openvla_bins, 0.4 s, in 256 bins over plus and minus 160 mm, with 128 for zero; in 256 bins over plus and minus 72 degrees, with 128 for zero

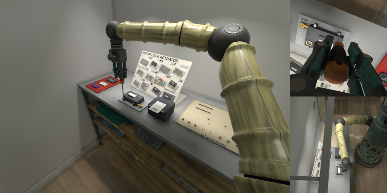R -145 -128 717, 1 83 56, -81 -32 49, 30. Base. Camera 490, 0 -83 -55

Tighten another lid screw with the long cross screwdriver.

129 128 130 127 67 88 1 128 128 128
